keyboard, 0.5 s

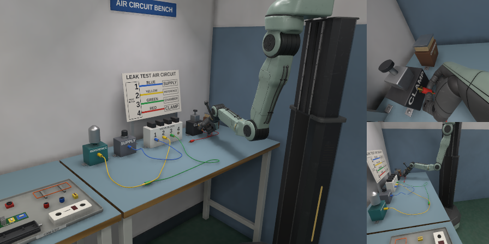R 127 553 1743, -69 66 30, 61 31 73, 0, tips 19 43 127, 25 68 130, 8 54 76, -13 52 68. Base. Camera 1413, 1 28 96, 100 -3 0

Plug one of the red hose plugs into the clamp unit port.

> a14 r3 w9
